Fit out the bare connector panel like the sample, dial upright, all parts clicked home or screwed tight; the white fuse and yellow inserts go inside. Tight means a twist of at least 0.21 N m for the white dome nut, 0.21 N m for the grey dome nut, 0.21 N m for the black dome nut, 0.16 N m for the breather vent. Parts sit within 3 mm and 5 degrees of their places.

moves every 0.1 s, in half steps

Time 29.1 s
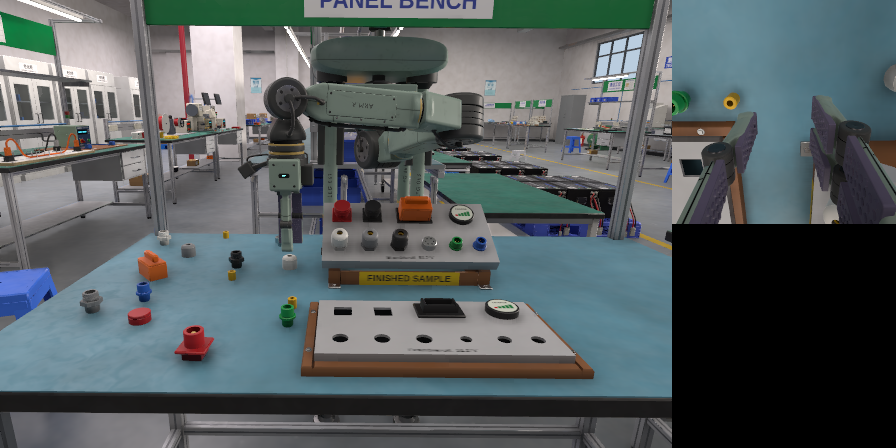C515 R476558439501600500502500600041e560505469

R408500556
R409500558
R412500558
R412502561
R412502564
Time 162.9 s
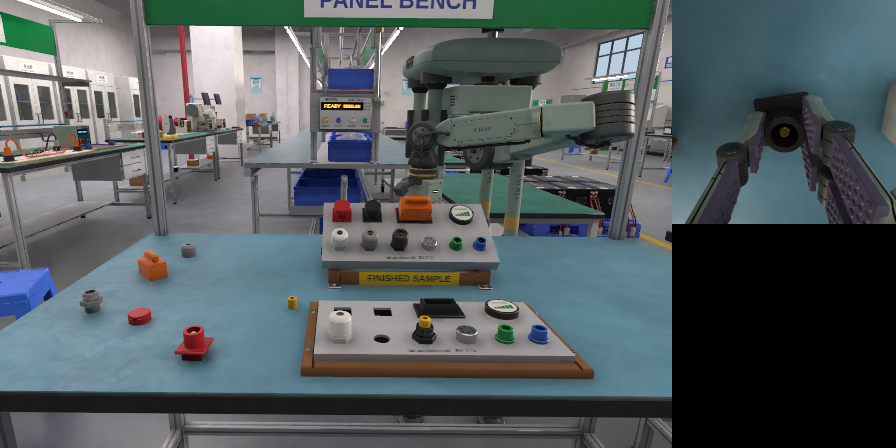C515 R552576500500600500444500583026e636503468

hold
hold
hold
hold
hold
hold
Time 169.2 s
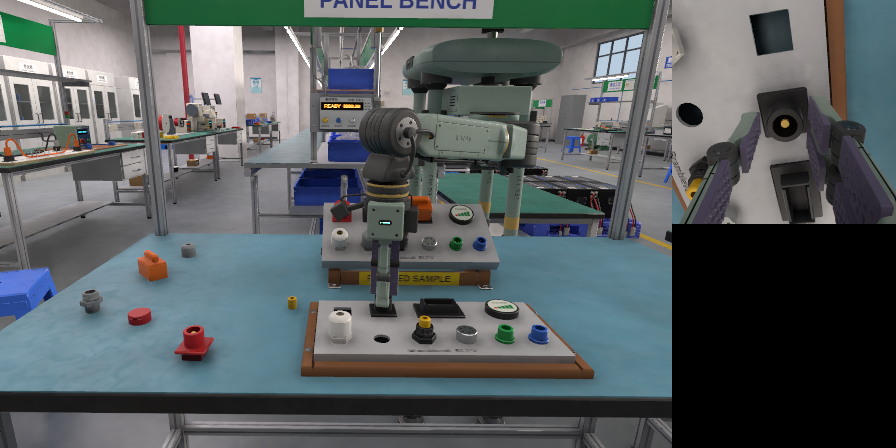C515 R519568406500600500517500599036e588516464

R486432546499516496500
R477432566499520496500
R473434577500520494500
R470438583500522494500
R466442584500522494500
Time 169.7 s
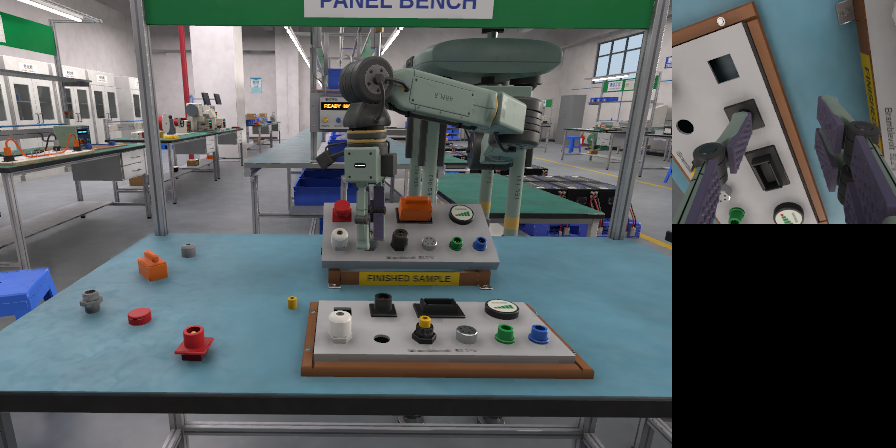C515 R513551422504600498532501595049e589506466

R463446587500522494500
R460450589497522494500
R460454592497522494500
R462460594499524496500
R463466598499524496500e470488515
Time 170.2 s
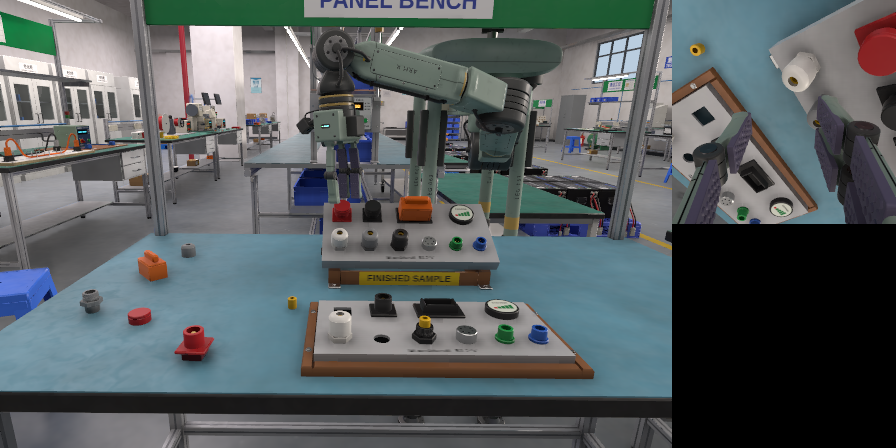C515 R502536448508600494554501584049e583497470

R466476601497522494500e466490516
R473490602497522494500
R477502607499522496500
R484522603499522496500
R493542595499522496500
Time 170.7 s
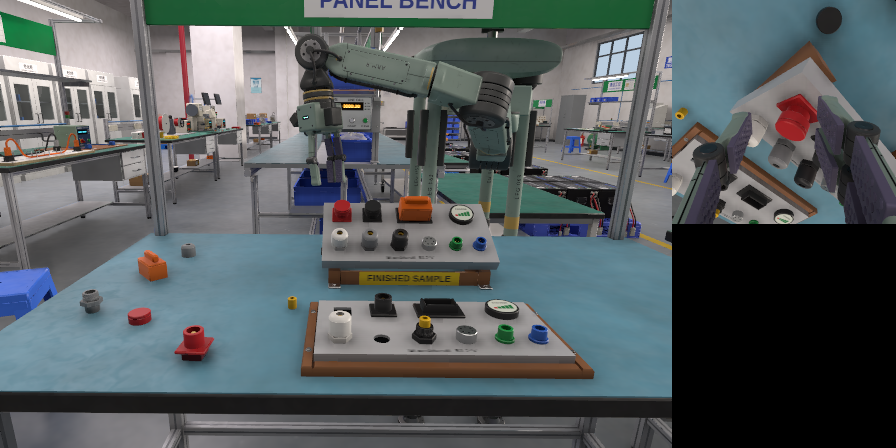C515 R495535476511599489570500571049e575495473

R499566583497522497500
R503582568497522497500
R505594550496522496500e493522496
R504604537496522496500e493514498
R504598521497520497500e496520496
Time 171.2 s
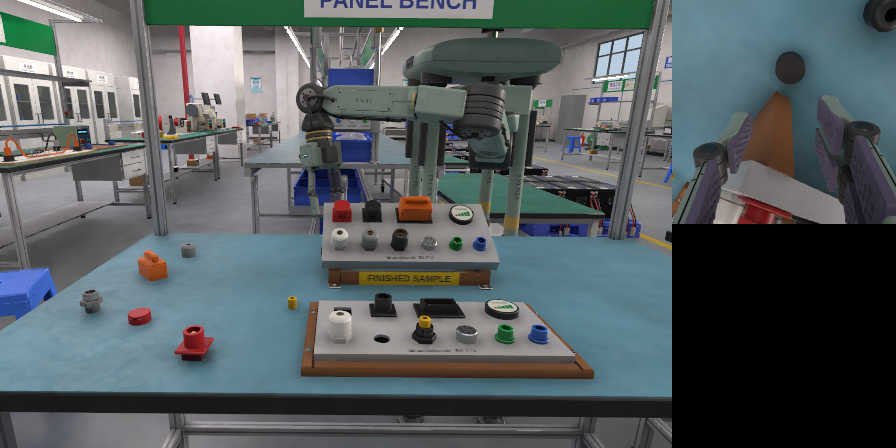C515 R495558493511598482584500555049e573501473

R504586513499518499500e496532493
R503564506500512500500
R501538501500506500500
R500518500
hold
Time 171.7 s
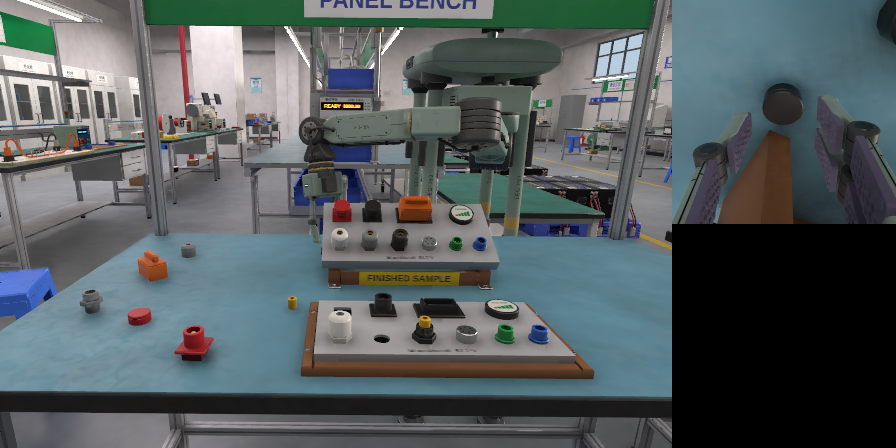C515 R495573495511597480589500546049e572507471

R500500500
hold
R500502500
R500514500
R500528500
R500530500
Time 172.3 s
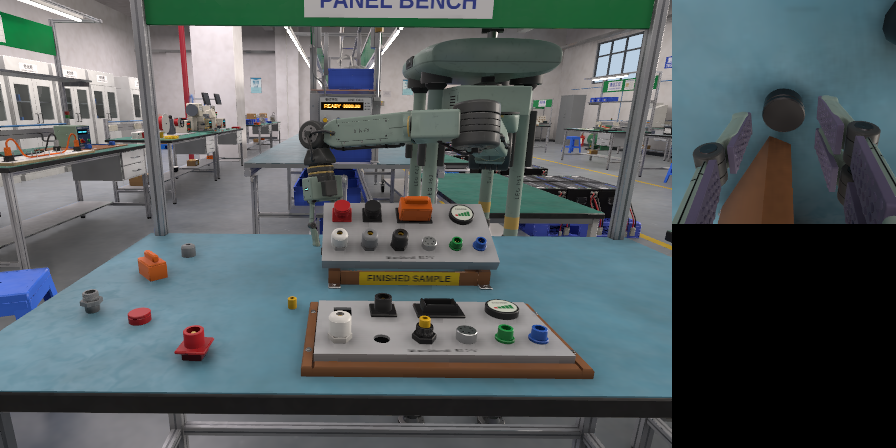C515 R495576495510597480589500546049e571508471

R500524500
R500512500
hold
hold
R500500500500500500460
R500500500500500500460
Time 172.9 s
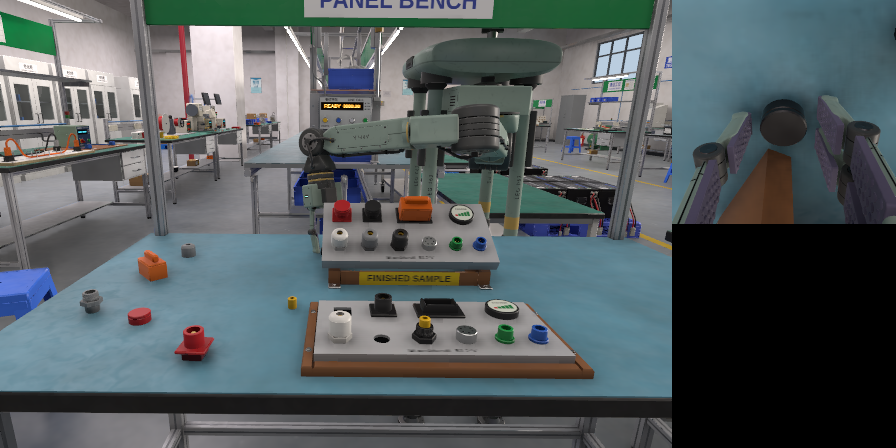C515 R495579495510597480589500546048e571510471

R500500500500500500460
R500500500500500500460
R500500500500500500465
hold
hold
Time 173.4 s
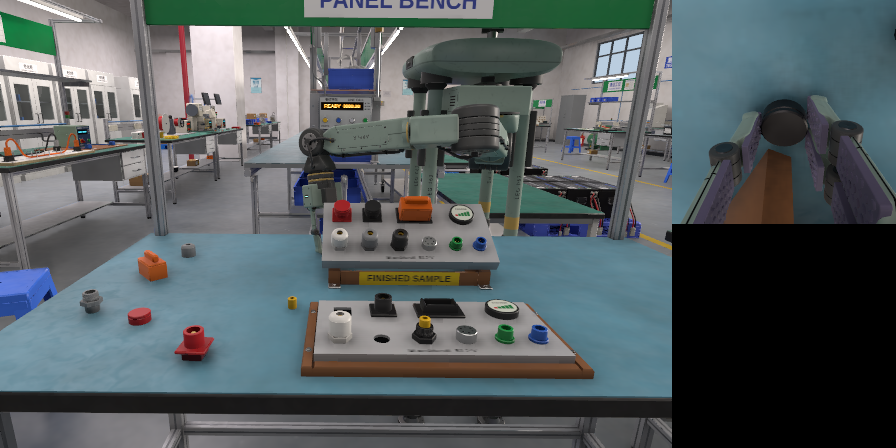C515 R495579495510597480589500546034e571510471

hold
hold
hold
R500474500500498500500
R500446500
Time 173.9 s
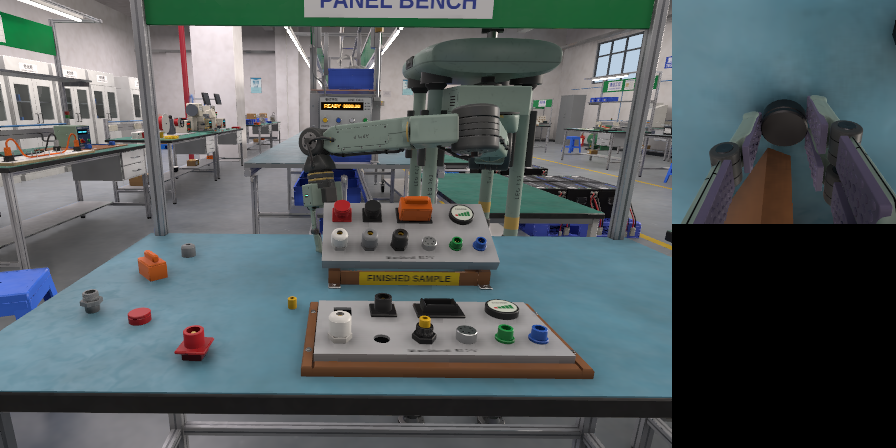C515 R495577495511597480588500547033e571509471

R500418497500496500500
R502404493500492500500
R503394489500492500500
R505394485500492500500
R505398476500492497500
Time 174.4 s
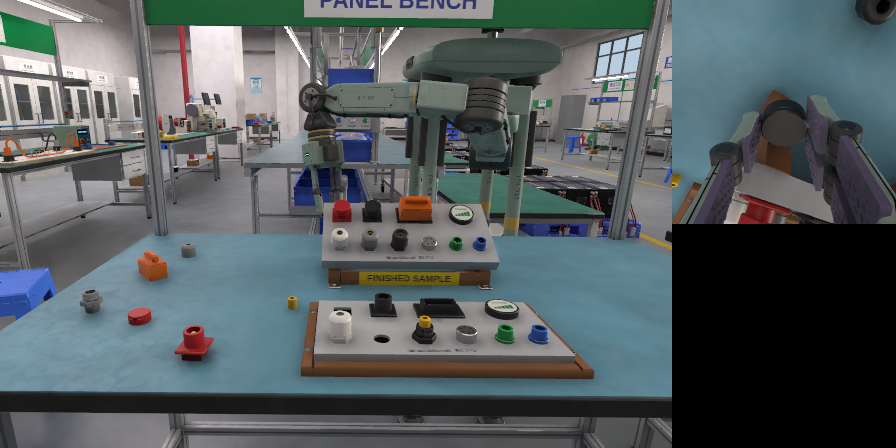C515 R496554494511598481586501551033e574496474

R507398466500492497500
R510408455500492500500
R513416444500492500500
R518432428499494499500
R521448414499494499500
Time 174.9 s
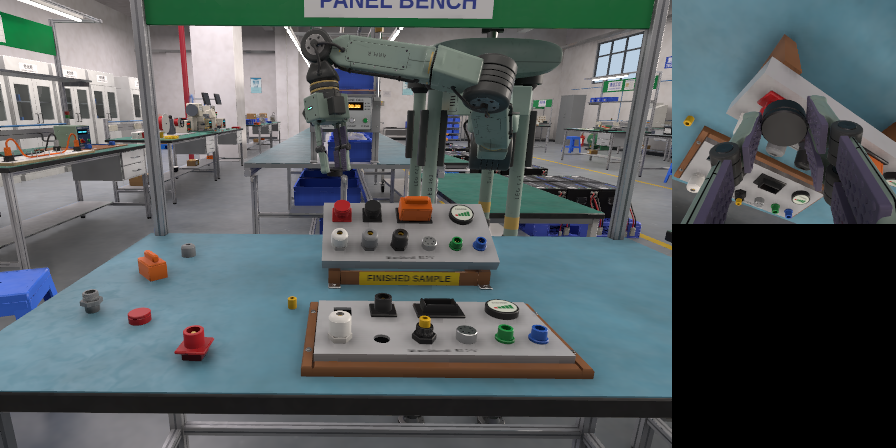C515 R499529482513598482582500557033e579487476

R523474405500492500500
R524494400499492501500
R526512399497492500500
R526526399497492500500
R524538403499492499500
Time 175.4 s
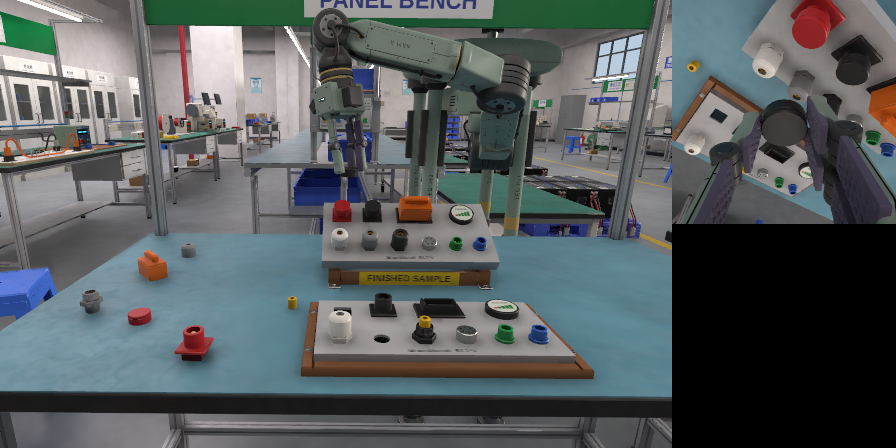C515 R506525455514598483578500563033e585488473

R521546409500494500500
R521552409499494501500
R521558412499492501500
R521562414497492500500
R520566419497494500500
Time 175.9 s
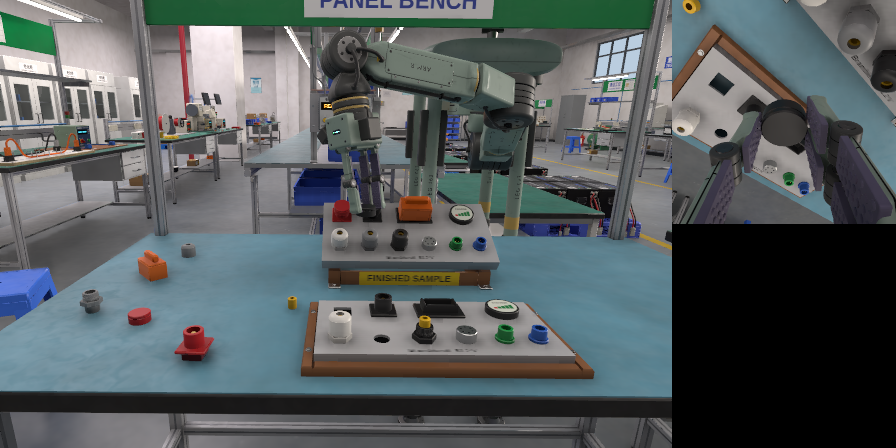C515 R513540428516597484572499569033e586497469

R518570420499494501500
R517572424499492501500
R513570435499492501500
R513568444497494500500
R508550462
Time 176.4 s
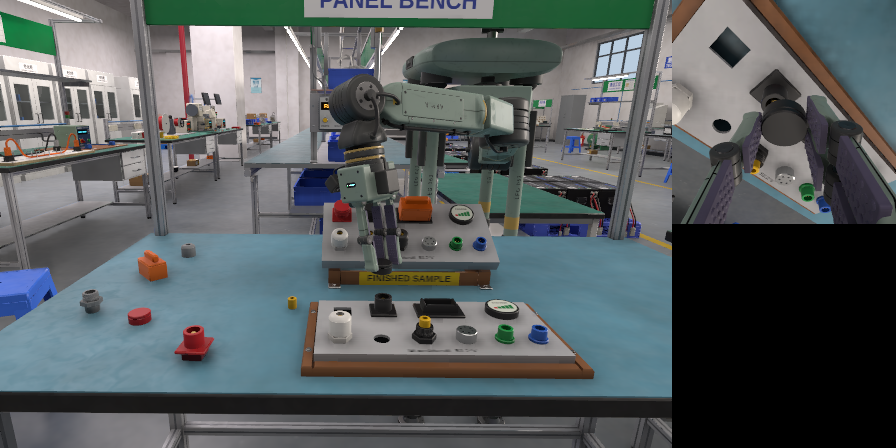C515 R518559409517597485568500574033e584508467

R502532482
R499514496500500500500
hold
hold
R499510501
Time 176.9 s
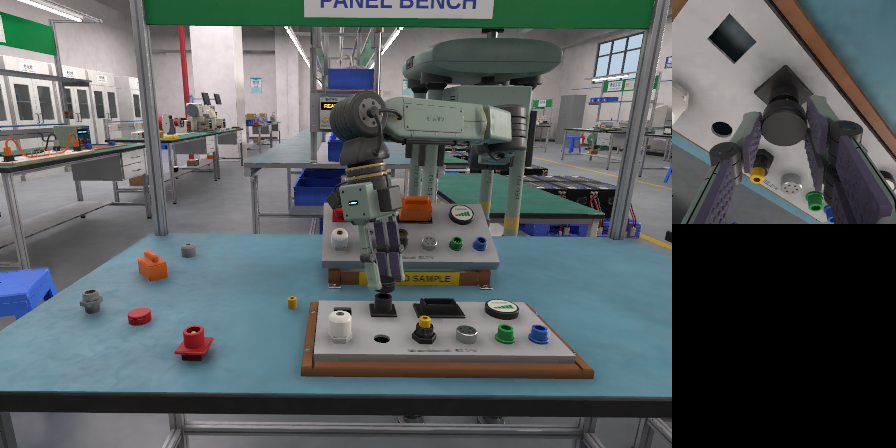C515 R518563407517597485567500574033e583510466

R499520501
R500520500
R500514500
R500506500
hold
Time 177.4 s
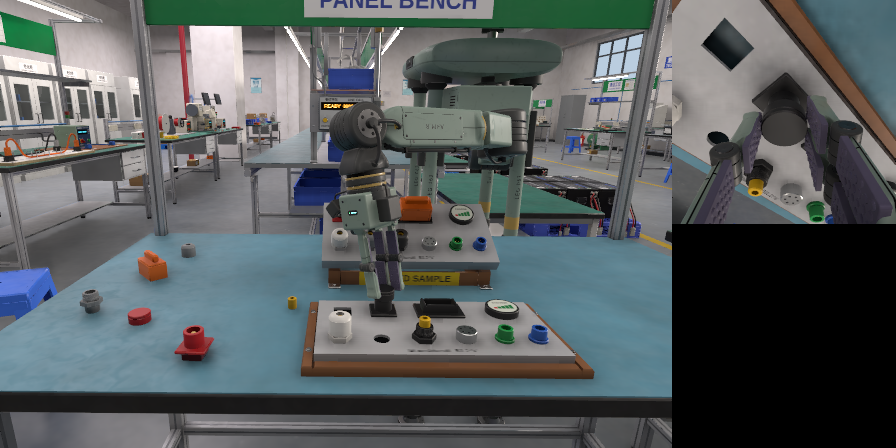C515 R518567407517597485567500574033e583512466

hold
R500508500
R500516500
R500520500
R500516500
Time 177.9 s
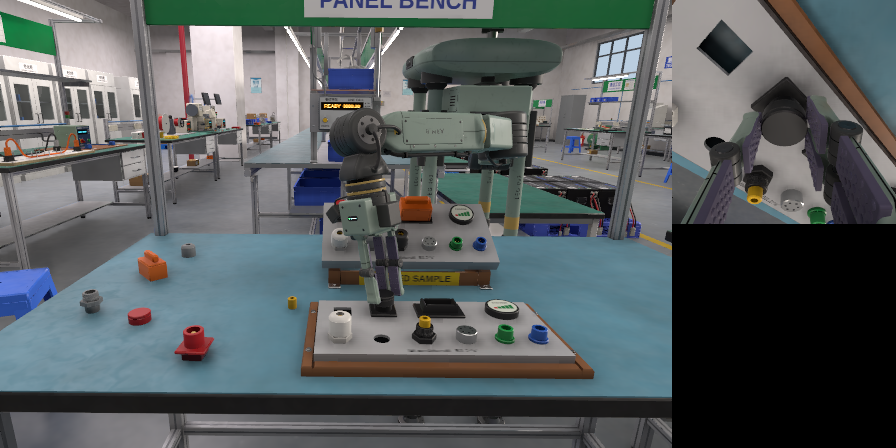C515 R518569407517597485567500574033e583513466

R500516500
hold
hold
R500508500
R500502500
R500498500
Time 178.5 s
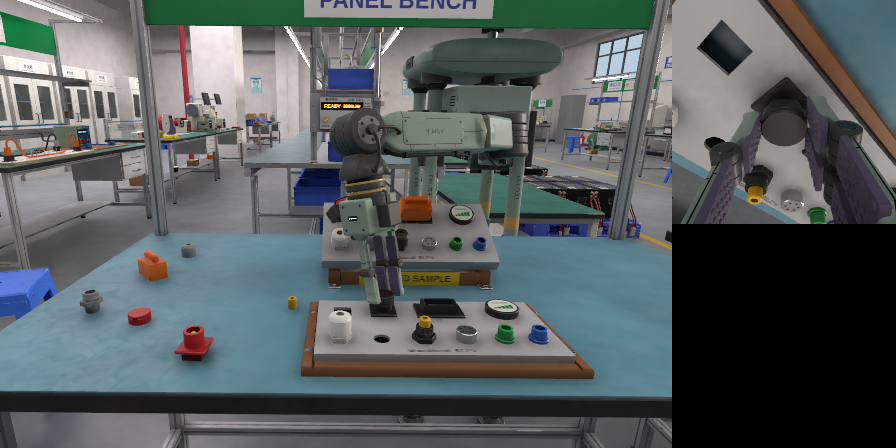C515 R518569407517597485567500574033e583513466

hold
hold
R500498500500500500510
hold
hold
hold
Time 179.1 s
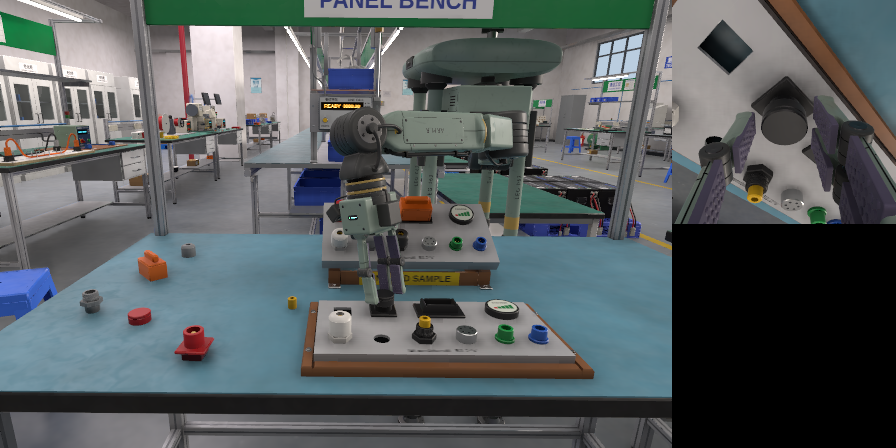C515 R518569407517597485567500574043e583513466

hold
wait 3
R499472501500498500490
R498444507501492501500
R499424528503484503500
R501418554503476503500
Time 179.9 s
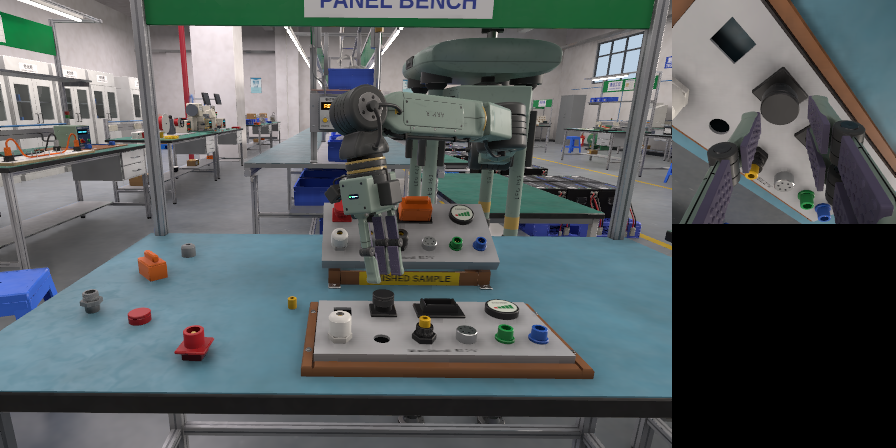C515 R518561408517598486564500577035e583508467

R500424574503472503500
R503436585503470503500
R506446594504470504500
R508454596504470504500
R510460601504470504500e537480498
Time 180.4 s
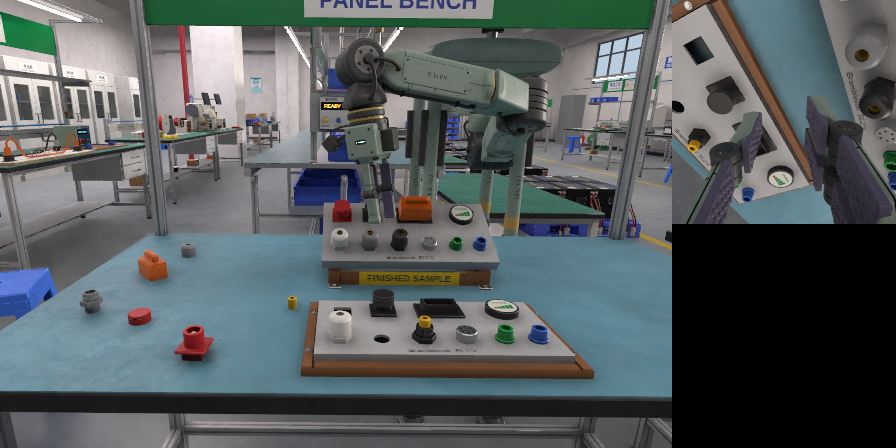C515 R519542433515599492539501592033e593497467

R509466604504470504500
R512472604504470504500
R515476607504470504500
R516482605503470503500
R519486608503470503500
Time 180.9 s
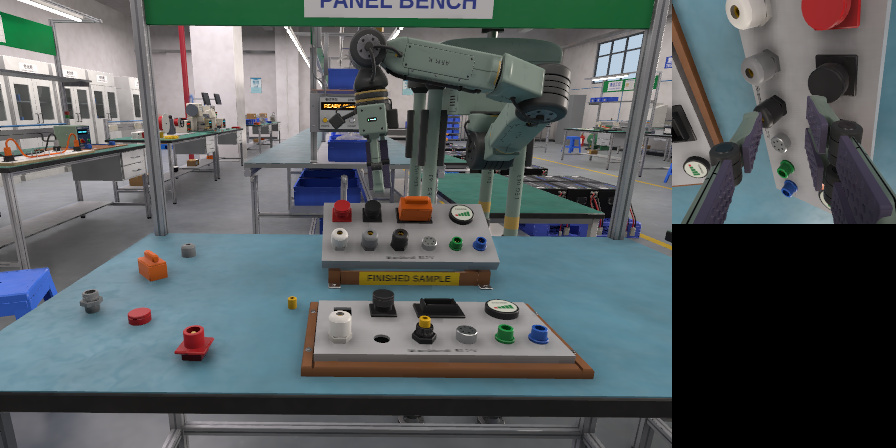C515 R522534461512599497513502599033e603491468

R521492607504470504500
R525498608504470504500
R528508608503470506500
R528516606501470504500e525492504
R529526601501470504500e514518492
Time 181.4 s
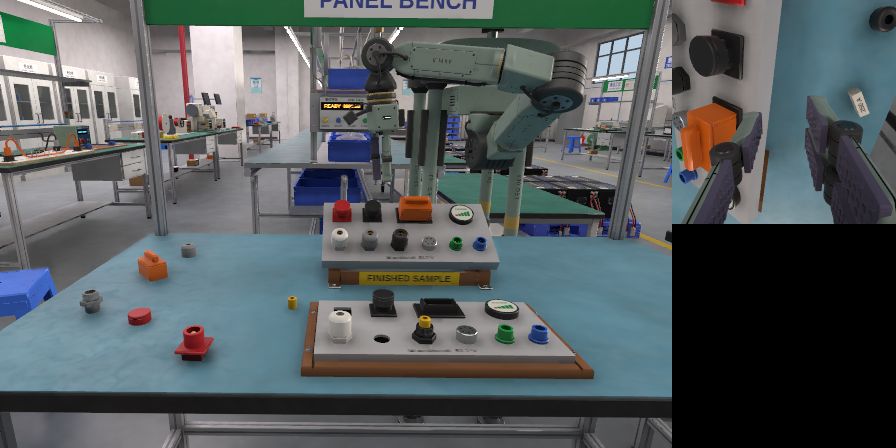C515 R528535489508600500485502599033e611487470

R531538600503470506500e510522490
R531550592503470506500e507528488
R528564586501470504500e498536483
R525578570501470504500e495530489
R521590557501470504500e496520493
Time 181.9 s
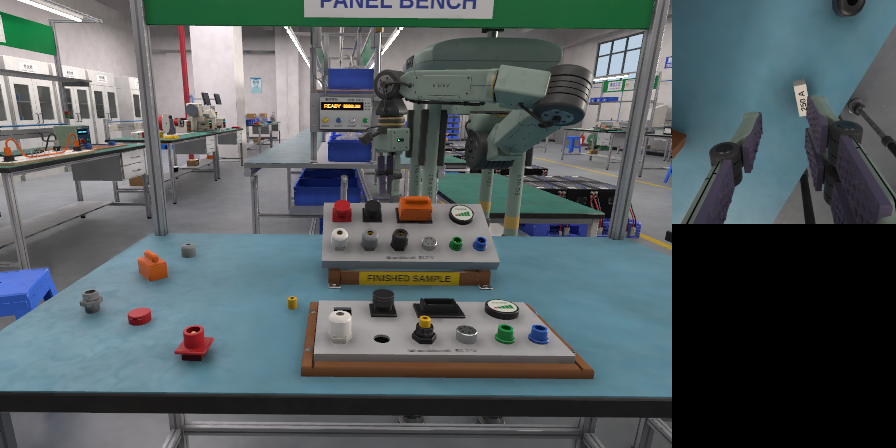C515 R536550513503600500458501591033e612493467

R516592540501472504500e495520494
R511586523500476503500
R504562510500486503500
R501538504500494503500
R501518501
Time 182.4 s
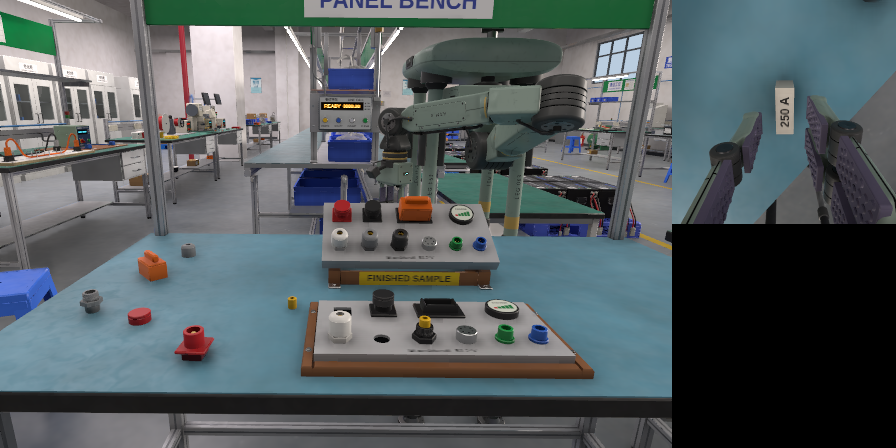C515 R538569519500600500443500582033e610497465

hold
hold
hold
R497516500
R497532500
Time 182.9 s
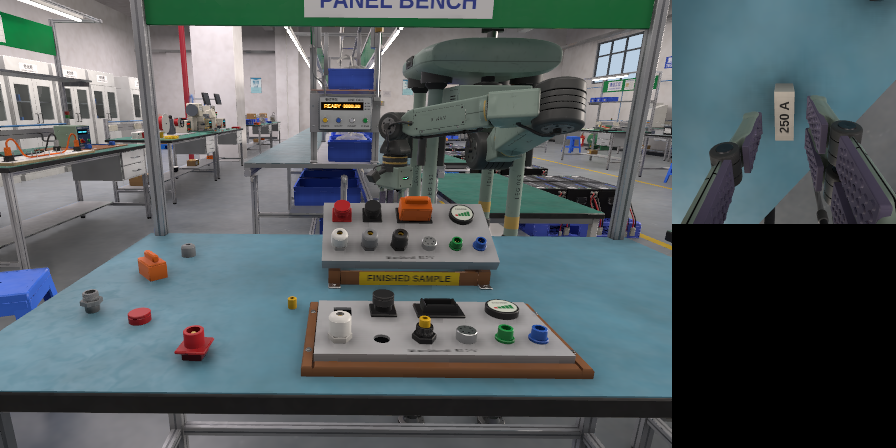C515 R538571519500600500443500582033e610498465

R499534501
R501526501
R500514500
R500504500
hold
R500500500500500500467
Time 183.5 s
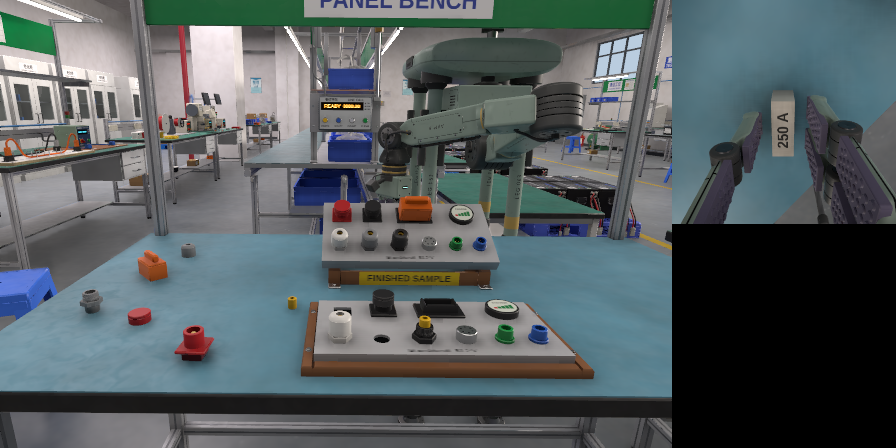C515 R538577519500600500443500582033e608500464

hold
hold
hold
hold
hold
